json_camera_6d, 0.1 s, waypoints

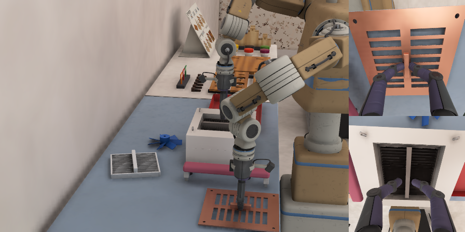R 169 -8 1883, 0 94 34, 17 -34 92, 21, tips 0 -19 146, 0 18 146. L 191 251 1561, 0 94 35, -17 34 -92, 5, tips 0 11 145, 0 -11 146. Base. Camera 1576, 0 -94 -35
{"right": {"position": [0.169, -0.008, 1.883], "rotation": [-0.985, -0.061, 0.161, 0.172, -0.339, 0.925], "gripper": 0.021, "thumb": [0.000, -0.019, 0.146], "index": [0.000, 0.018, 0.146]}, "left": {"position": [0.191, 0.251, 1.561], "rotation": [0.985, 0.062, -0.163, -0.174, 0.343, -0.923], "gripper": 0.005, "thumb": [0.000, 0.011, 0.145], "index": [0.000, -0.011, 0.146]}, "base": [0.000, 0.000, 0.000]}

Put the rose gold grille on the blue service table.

{"right": {"position": [0.169, -0.009, 1.884], "rotation": [-0.984, -0.059, 0.167, 0.177, -0.342, 0.923], "gripper": 0.021, "thumb": [0.000, -0.019, 0.146], "index": [0.000, 0.019, 0.146]}, "left": {"position": [0.190, 0.252, 1.561], "rotation": [0.985, 0.064, -0.163, -0.175, 0.342, -0.923], "gripper": 0.014, "thumb": [0.000, 0.017, 0.146], "index": [0.000, -0.016, 0.146]}, "base": [0.000, 0.000, 0.001]}
